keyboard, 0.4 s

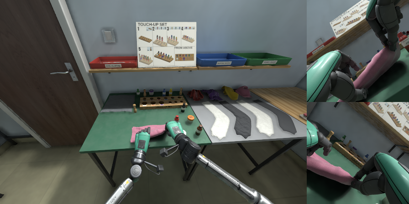R 79 492 392, -15 82 55, -22 -57 79, 0, tips 16 39 125, 16 52 126, 6 45 63, -10 43 56, -22 41 51. L -29 517 382, 12 57 81, -8 82 -56, 29, tips 15 -17 125, 15 -77 125, 6 -44 74, -10 -40 66, -22 -39 60. Base. Head 0 28. Camera 1296, 0 59 81, 100 0 0

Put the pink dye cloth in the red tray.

L> a20 f1 w1 q1 x1 thumb 0 -1 0 index -1 1 0
